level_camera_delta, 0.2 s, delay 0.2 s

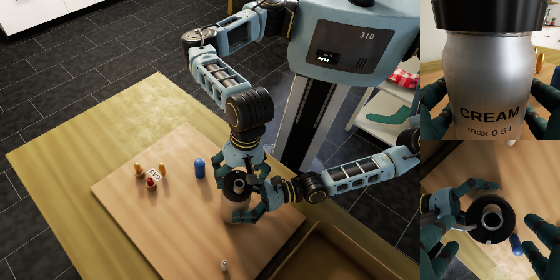R 70 577 355, 0 100 0, -99 0 -15, 79, tips 18 -47 131, 19 47 131, -19 47 131, -19 -47 131. L 66 715 356, -99 10 -14, -14 -1 99, 70, tips 19 42 131, 19 -45 131, -19 -45 131, -19 42 131. Base. Camera 793, 0 78 63, 100 0 0

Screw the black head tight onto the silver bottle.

R500503499500376500499t500500500i500500500m500500500r500500500 L500501500500500500485t500473495i500545489m500544490r500457488 B500500500
